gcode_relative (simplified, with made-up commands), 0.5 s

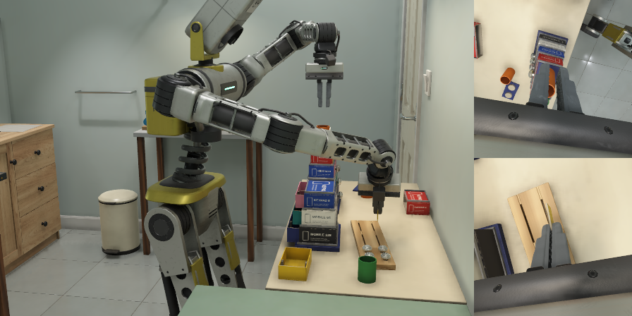R 529 81 80, -7 48 -87, 99 15 0, 1. L 340 200 361, 0 0 -100, -98 -20 0, 11. Base. Camera 733 -1475 577, -37 90 -22, 93 37 -2

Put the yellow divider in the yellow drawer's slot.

T1 G91 G1 X10.2 Y-88.8 Z17.8 A-1.2 B-0.4 C-20.4 S0.0
